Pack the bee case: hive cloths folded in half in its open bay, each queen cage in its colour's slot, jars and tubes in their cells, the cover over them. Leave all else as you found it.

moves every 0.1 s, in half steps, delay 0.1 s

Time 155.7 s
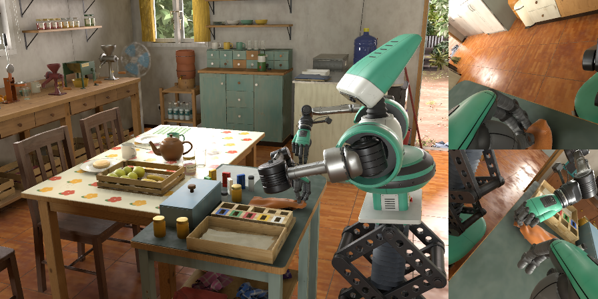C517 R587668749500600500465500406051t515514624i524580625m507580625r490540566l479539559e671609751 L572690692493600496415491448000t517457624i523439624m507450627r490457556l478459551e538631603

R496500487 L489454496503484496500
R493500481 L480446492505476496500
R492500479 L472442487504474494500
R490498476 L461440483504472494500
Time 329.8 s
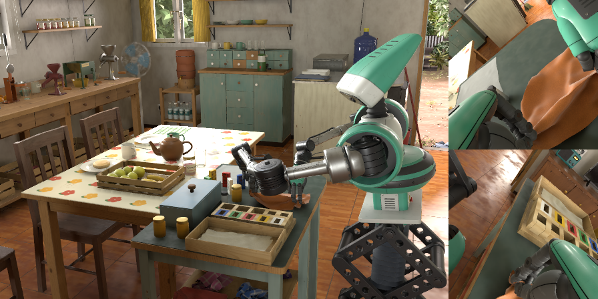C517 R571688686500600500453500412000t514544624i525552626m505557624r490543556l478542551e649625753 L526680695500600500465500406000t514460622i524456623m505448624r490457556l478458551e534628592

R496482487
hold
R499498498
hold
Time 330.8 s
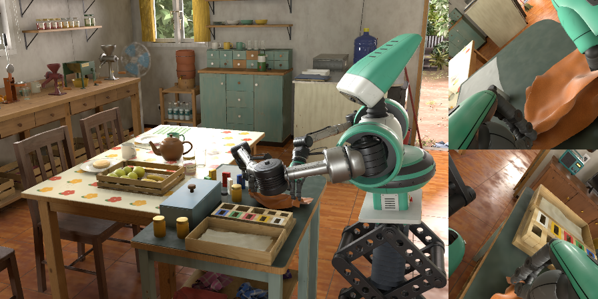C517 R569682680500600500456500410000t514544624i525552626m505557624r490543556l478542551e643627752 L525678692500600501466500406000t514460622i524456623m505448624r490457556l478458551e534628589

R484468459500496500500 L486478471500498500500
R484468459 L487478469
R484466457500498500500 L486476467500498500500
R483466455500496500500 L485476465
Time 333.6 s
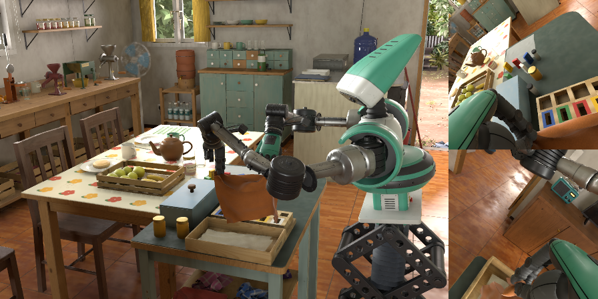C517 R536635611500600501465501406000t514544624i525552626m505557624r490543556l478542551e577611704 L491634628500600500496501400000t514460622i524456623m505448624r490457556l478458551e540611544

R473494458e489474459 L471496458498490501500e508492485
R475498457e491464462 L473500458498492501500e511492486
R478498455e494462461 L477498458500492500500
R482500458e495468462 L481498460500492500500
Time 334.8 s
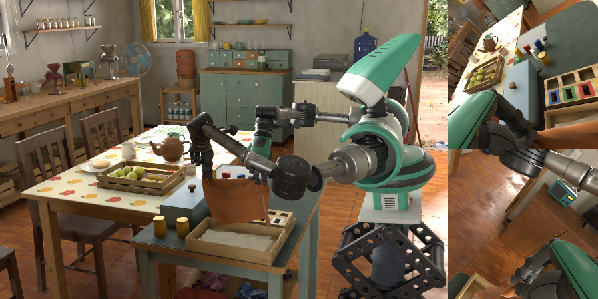C517 R528634598500600500465500406000t514544624i525552626m505557624r490543556l478542551e575602692 L482633615500600500506500400000t514460622i524456623m505448624r490457556l478458551e542609540

hold
hold
hold
hold
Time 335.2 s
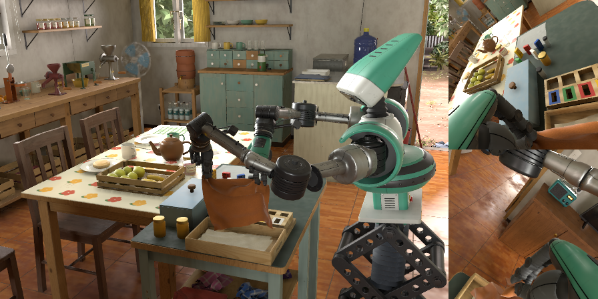C517 R528634598500600500465500406000t514544624i525552626m505557624r490543556l478542551e575602692 L482634615500600500506500400000t514460622i524456623m505448624r490457556l478458551e542610540

hold
hold
hold
hold
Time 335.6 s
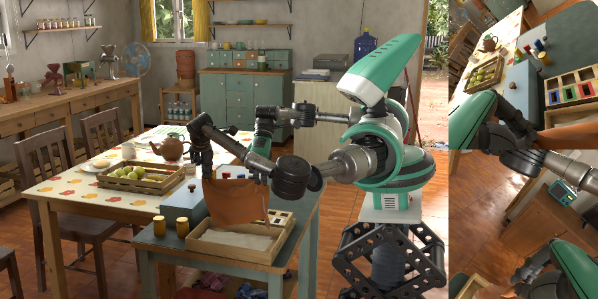C517 R528634598500600500465500406000t514544624i525552626m505557624r490543556l478542551e575602692 L482634615500600500506500400000t514460622i524456623m505448624r490457556l478458551e542610540

hold
hold
hold
hold
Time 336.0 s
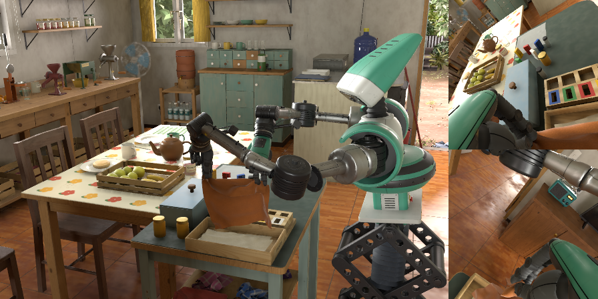C517 R528634598500600500465500406000t514544624i525552626m505557624r490543556l478542551e575602692 L482634615500600500506500400000t514460622i524456623m505448624r490457556l478458551e542610540

hold
hold
hold
hold
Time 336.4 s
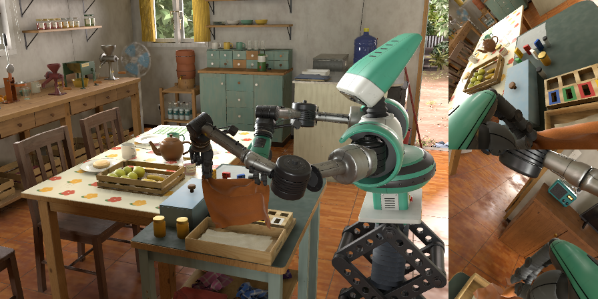C517 R528634598500600500465500406000t514544624i525552626m505557624r490543556l478542551e575602692 L482634615500600500506500400000t514460622i524456623m505448624r490457556l478458551e542610540

hold
hold
hold
hold
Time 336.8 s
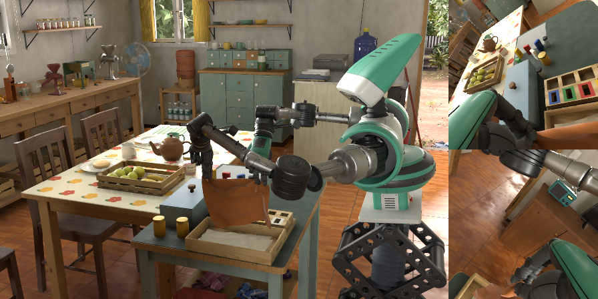C517 R528634598500600500465500406000t514544624i525552626m505557624r490543556l478542551e575602692 L482634615500600500506500400000t514460622i524456623m505448624r490457556l478458551e542610540

hold
R497502488e499488489 L495502489
R493504477e498480479 L488504479
R491508473e499480476 L483508475
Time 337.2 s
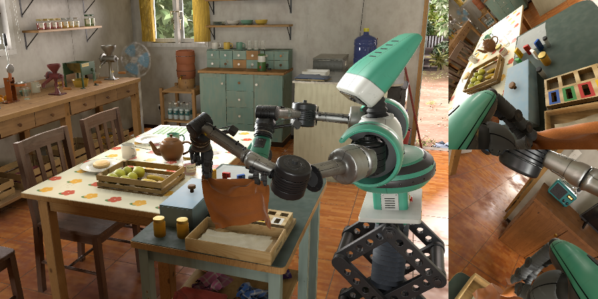C517 R527634596500600500465500407000t514544624i525552626m505557624r490543556l478542551e575600690 L482634614500600500506500400000t514460622i524456623m505448624r490457556l478458551e542610540

R493512477e499490480 L485510478
R496514487e499498489 L492514488
R500520496e499506498 L499520498500502500500
R502522504e501506506 L502524504500504500500
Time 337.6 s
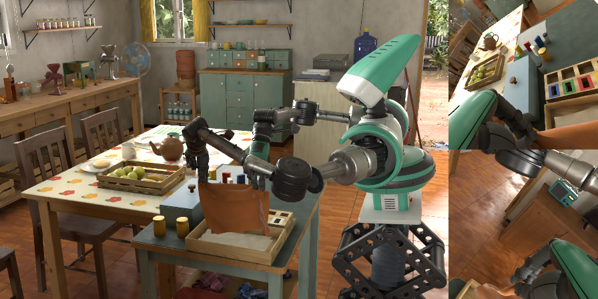C517 R526637592500600501465500406000t514544624i525552626m505557624r490543556l478542551e574600687 L479637610500600500506500400000t514460622i524456623m505448624r490457556l478458551e543611539

R503528507 L503530505500504500500
R504530509 L504530509500504500500
R505530511 L506530513500506500500
R506524517 L506522517501506502500
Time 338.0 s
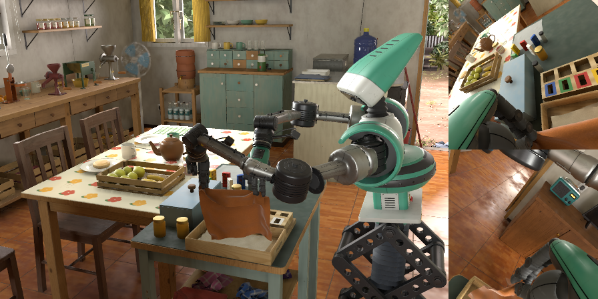C517 R526642594500600500465500406000t514544624i525552626m505557624r490543556l478542551e575602690 L480643611500600500503500400000t514460622i524456623m505448624r490457556l478458551e543612540

R507522523 L509522522500506500500
R510520526 L510520526500506500500
R511518528 L511518528500506500500
R511518528 L511518528500506500500
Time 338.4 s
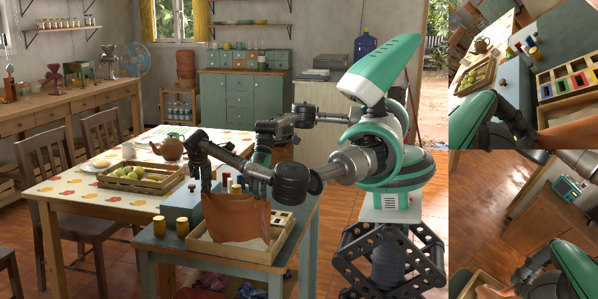C517 R528647598500600500464500407000t514544624i525552626m505557624r490543556l478542551e575604696 L481647616500600500498500400000t514460622i524456623m505448624r490457556l478458551e542614541

R510520526 L511520528500506500500
R509522527 L510522526500506500500
R510520526 L510520524500506500500
R510520524e506504526 L510520524502506499500
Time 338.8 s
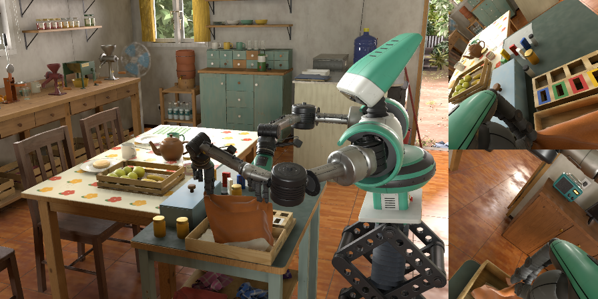C517 R530652604500600500464500407000t514544624i525552626m505557624r490543556l478542551e577607702 L484652621500600500494500400000t514460622i524456623m505448624r490457556l478458551e540616544

R510520524e508504525 L510520524
R510520524e508508525 L510520524500504500500
R510518524e509508522 L508516525501506502500
R509522522e507510523 L509522522501506502500
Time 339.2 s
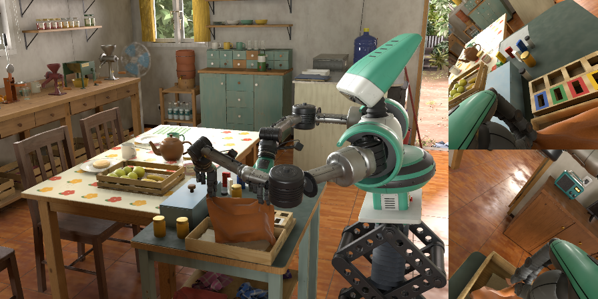C517 R532656609500600500465500407000t514544624i525552626m505557624r490543556l478542551e578608707 L485656626500600500490500400000t514460622i524456623m505448624r490457556l478458551e539618546

R508518521500498500500e508508521 L508518521500506500500e494502510
R508520521 L510522520500506500500
R508516521 L506514522500504500500
R510518520 L510520520500504500500
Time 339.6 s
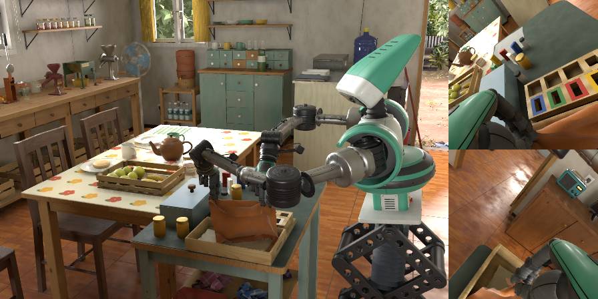C517 R533660613500600500465500406000t514544624i525552626m505557624r490543556l478542551e580610711 L487660631500600500486500401000t514460622i524456623m505448624r490457556l478458551e538619548

R509518518 L507518519500506500500
R506516517 L507516519
R506516517 L505514515500504500500
L504510509
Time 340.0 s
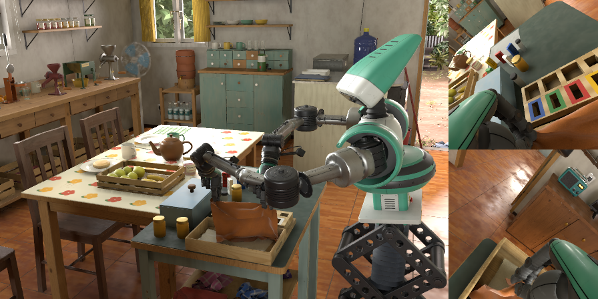C517 R535664617500600500465500406000t514544624i525552626m505557624r490543556l478542551e582612715 L488664635500600500483500401000t514460622i524456623m505448624r490457556l478458551e537620551

hold
hold
R502500499
hold
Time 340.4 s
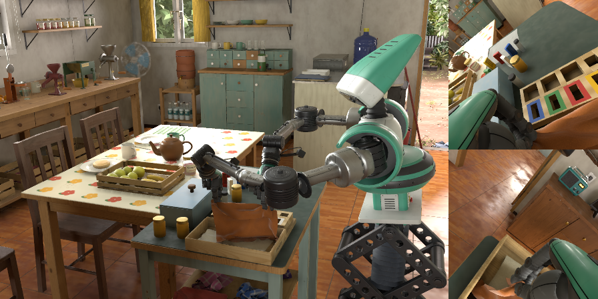C517 R535665618500600500465500406000t514544624i525552626m505557624r490543556l478542551e582612715 L489665636500600500482500402000t514460622i524456623m505448624r490457556l478458551e537621551

hold
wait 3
R497492495 L500488496
R496486491 L497478490500498500500
R494482487 L494470487500496500500
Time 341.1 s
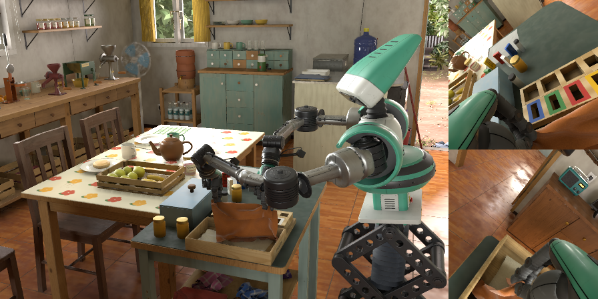C517 R535664617500600500465500406000t514544624i525552626m505557624r490543556l478542551e581612714 L489663635500600500482500402000t514460622i524456623m505448624r490457556l478458551e537620550

R493480486 L495470485500496500500
R492478484 L494468483500496500500
R492480484 L494468483500494500500
R492480484 L492468484
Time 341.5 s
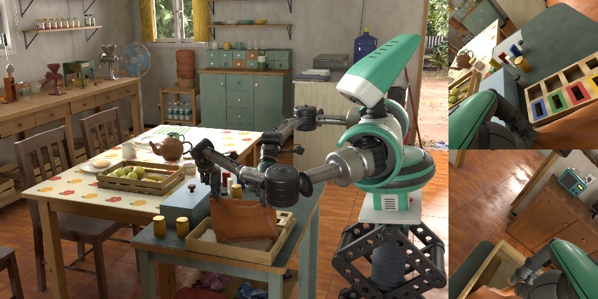C517 R533660615500600500465500406000t514544624i525552626m505557624r490543556l478542551e580610711 L487657632500600500485500401000t514460622i524456623m505448624r490457556l478458551e538618549

R491480482 L493468481500496500500
R490478480 L492468479500494500500
R491478478 L492466479500494500500
R491476478e493482477 L491466478500494500500
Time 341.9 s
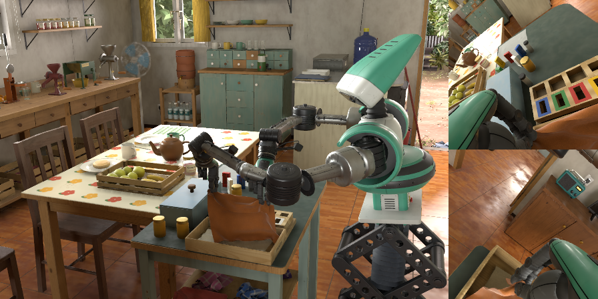C517 R531656611500600500465500406000t514544624i525552626m505557624r490543556l478542551e578609707 L486651628500600500489500401000t514460622i524456623m505448624r490457556l478458551e539616547

R491474478 L493466477500494500500
R490474476 L492464475500494500500
R494478474 L492466475498494501500
R491478473 L490468474498492501500
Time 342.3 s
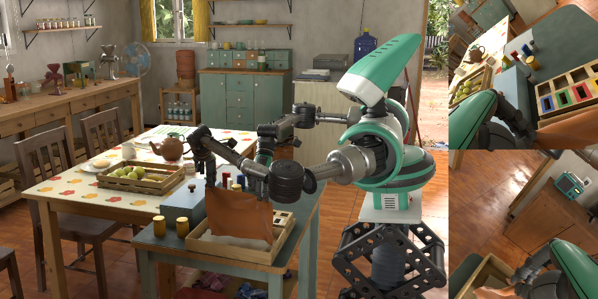C517 R530651606500600500465500406000t514544624i525552626m505557624r490543556l478542551e577605702 L484643623500600501493501400000t514460622i524456623m505448624r490457556l478458551e540613545

R491480473 L490472474500492500500
R491486471 L489478472500494500500
R491490471 L491484471500494500500
R490494469 L491488471500492500500
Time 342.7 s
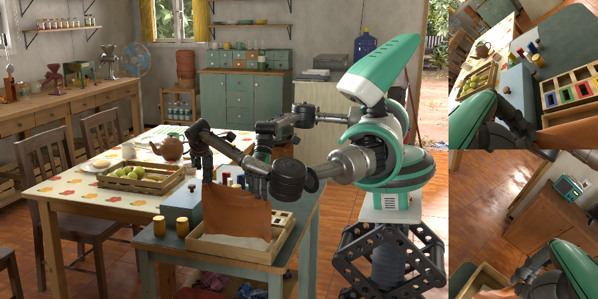C517 R528647600500600500465500406000t514544624i525552626m505557624r490543556l478542551e575604695 L482638617500600500498500400000t514460622i524456623m505448624r490457556l478458551e541612543

R490496469 L490490469500490500500
R490498469 L487492469500490500500
R490498469 L488494470500490500500e510490484
R490498469 L491496471500492500500
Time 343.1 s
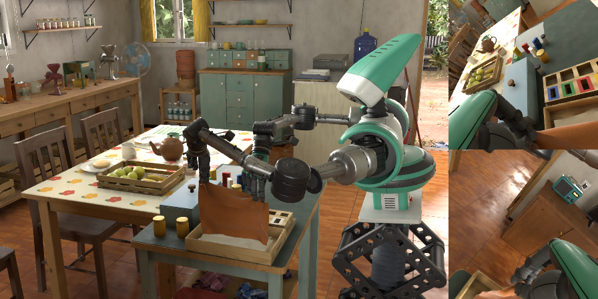C517 R525647594500600500465500406000t514544624i525552626m505557624r490543556l478542551e574605688 L479637611500600500505500400000t514460622i524456623m505448624r490457556l478458551e543611540

R491498471 L491496471500492500500
R494498483 L494498483
R497500495
hold
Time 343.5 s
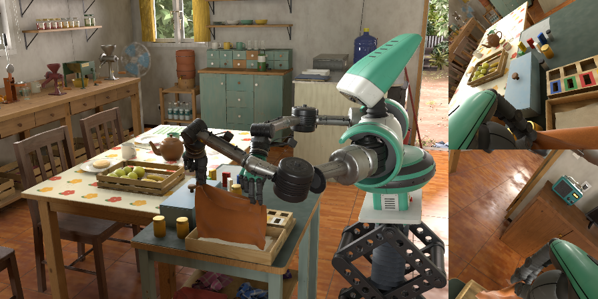C517 R523647589500600501465500406000t514544624i525552626m505557624r490543556l478542551e574605684 L478636606500600501510501400000t514460622i524456623m505448624r490457556l478458551e544610538

hold
L500498500
hold
hold
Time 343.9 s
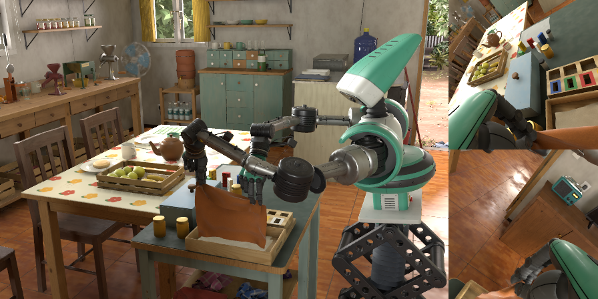C517 R523647589500600500465500406000t514544624i525552626m505557624r490543556l478542551e574605684 L478636607500600500509500400000t514460622i524456623m505448624r490457556l478458551e544610538

hold
hold
hold
hold
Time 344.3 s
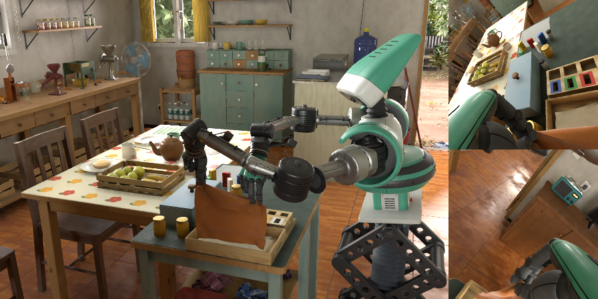C517 R523647589500600500465500406000t514544624i525552626m505557624r490543556l478542551e574605684 L478636606500600500509500400000t514460622i524456623m505448624r490457556l478458551e544610538

hold
hold
hold
hold
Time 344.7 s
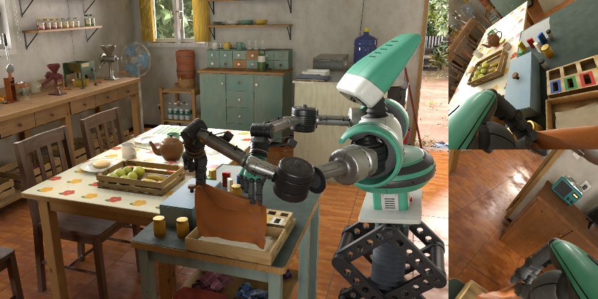C517 R523647589500600500465500406000t514544624i525552626m505557624r490543556l478542551e574605684 L478636606500600500509500400000t514460622i524456623m505448624r490457556l478458551e544610538

hold
hold
hold
hold
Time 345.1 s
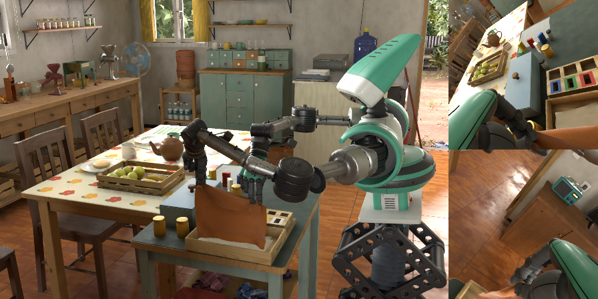C517 R523647589500600500465500406000t514544624i525552626m505557624r490543556l478542551e574605684 L478636606500600500509500400000t514460622i524456623m505448624r490457556l478458551e544610538

hold
R502510499e501498502 L501508502
R503520501e500502504 L503518505500502500500
R501526502 L503526507500504500500
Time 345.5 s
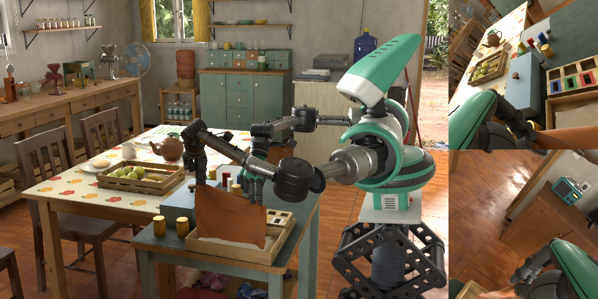C517 R523648589500600501465500406000t514544624i525552626m505557624r490543556l478542551e574605684 L478637607500600500509500400000t514460622i524456623m505448624r490457556l478458551e544611538

R501526502 L503526507500504500500
R502524504 L504522509500504500500
R503524505 L505522511500504500500
R504522509 L507522514500504500500
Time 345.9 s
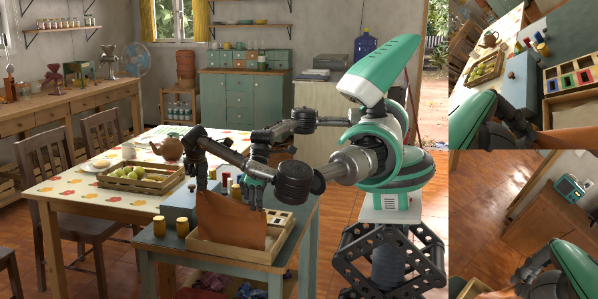C517 R524653590500600500465500406000t514544624i525552626m505557624r490543556l478542551e574607685 L478642608500600500506500400000t514460622i524456623m505448624r490457556l478458551e544613538

R504522513 L507522519500506500500
R507522519 L508522521500506500500
R509520522 L509522522500506500500
R510520526 L510520524500506500500
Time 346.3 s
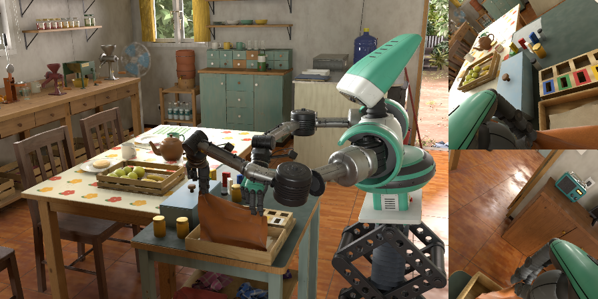C517 R525658593500600500465500406000t514544624i525552626m505557624r490543556l478542551e574610689 L480647612500600500503500400000t514460622i524456623m505448624r490457556l478458551e543614539

R511520528 L510520524500506500500
R509520527 L510520524500506500500
R510520524e506502526 L510522524500506500500
R510520524e506502526 L510520524500506500500
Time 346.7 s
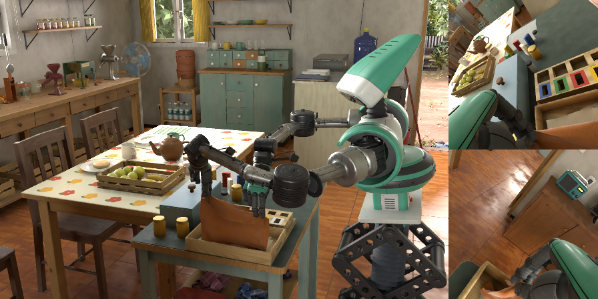C517 R527662598500600500465500406000t514544624i525552626m505557624r490543556l478542551e575611695 L482652617500600500498500400000t514460622i524456623m505448624r490457556l478458551e542616542

R510520524e506504526 L509520522501506502500
R510522524 L509520522500506500500
R510520524 L509520522500506500500
R510520524 L509518522500506500500
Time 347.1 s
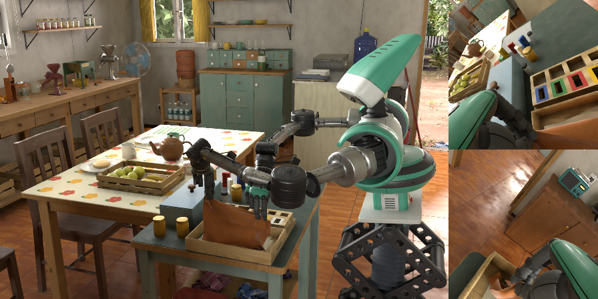C517 R529667603500600500465500406000t514544624i525552626m505557624r490543556l478542551e576613700 L483656622500600500494500400000t514460622i524456623m505448624r490457556l478458551e541618544

R510520524 L509518522500506500500
R509518522 L509518522500506500500
R509518522 L510520522500506500500
R509518522 L510520520500506500500
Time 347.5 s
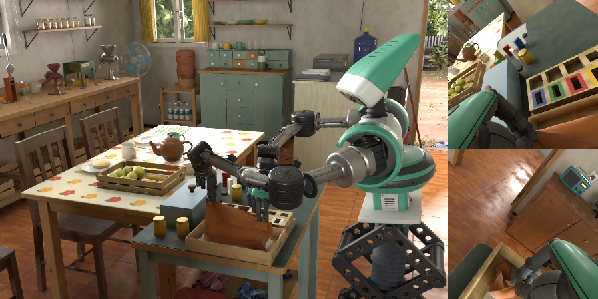C517 R530671608500600500465500406000t514544624i525552626m505557624r490543556l478542551e578615705 L485660627500600500489500401000t514460622i524456623m505448624r490457556l478458551e539619546

R508518521 L508518521500508500500
R508516521 L507516519501506502500
R507516519 L507516519501506502500e495500509
R507516519 L507516519500506500500
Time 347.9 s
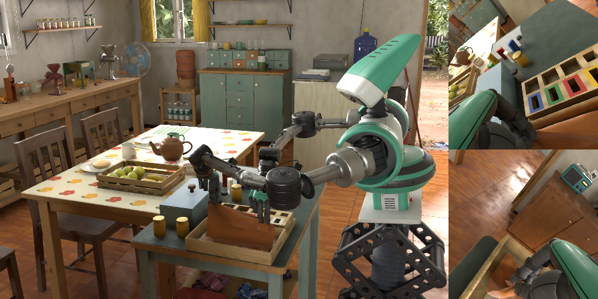C517 R532675613500600500465500406000t514544624i525552626m505557624r490543556l478542551e579616709 L487664631500600500485500401000t514460622i524456623m505448624r490457556l478458551e538621549

R508514516 L506514517
R505508511 L504508509502502499500
hold
hold
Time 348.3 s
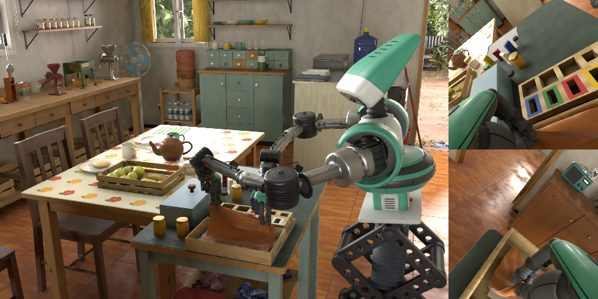C517 R533677615500600500465500406000t514544624i525552626m505557624r490543556l478542551e580617711 L488667633500600500482500402000t514460622i524456623m505448624r490457556l478458551e538621550

hold
hold
L501500502
hold
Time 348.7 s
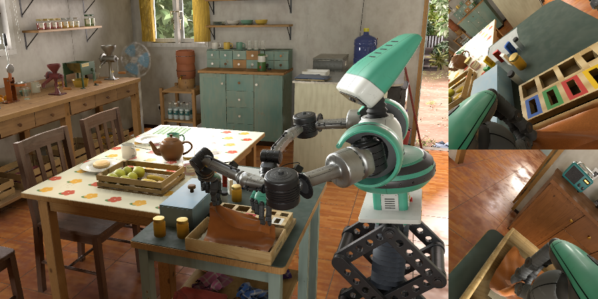C517 R533677615500600500465500406000t514544624i525552626m505557624r490543556l478542551e580617711 L488667633500600501482501402000t514460622i524456623m505448624r490457556l478458551e538621550

hold
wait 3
R501508502e501498502 L502510499500504500500
R502516504e501500502 L503522496500506500500
R501514502 L501522493500506500500
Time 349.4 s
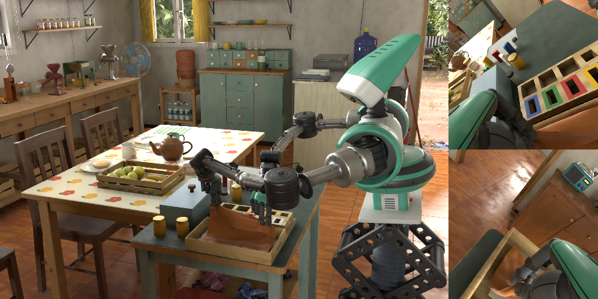C517 R533679615500600500465500406000t514544624i525552626m505557624r490543556l478542551e580617711 L488669633500600501480501402000t514460622i524456623m505448624r490457556l478458551e538622550

R499508498 L497516490500504500500
R496502491 L494508483500504500500
R495500485 L491506473
R495498480 L488504466500502500500
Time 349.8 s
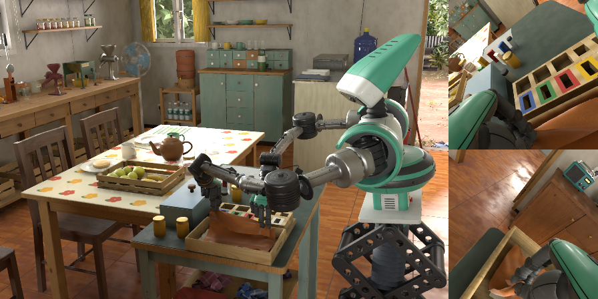C517 R533680614500600500465500406000t514544624i525552626m505557624r490543556l478542551e580618709 L487671630500600501477501403000t514460622i524456623m505448624r490457556l478458551e538623550

R493500477 L486506462500502500500
R492500475 L486506462500504500500
R491500478 L487506464
R492500479 L488508470500502500500
